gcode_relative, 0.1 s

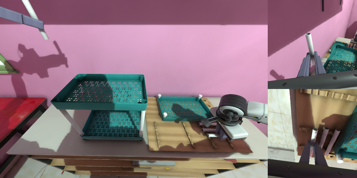R 357 -444 43, 0 -41 -91, 100 -1 0, 13. L 522 317 496, 57 -71 -42, -78 -63 0, 13. Base. Head 0 40. Camera 156 0 518, 77 0 -64, 0 -100 0

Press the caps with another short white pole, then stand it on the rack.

T1 G91 G1 X3.8 Y-1.5 Z9.8 A3.1 B-0.6 C-0.5 S0.1
T2 G91 G1 X0.0 Y0.0 Z0.0 A0.0 B0.0 C0.0 S0.3
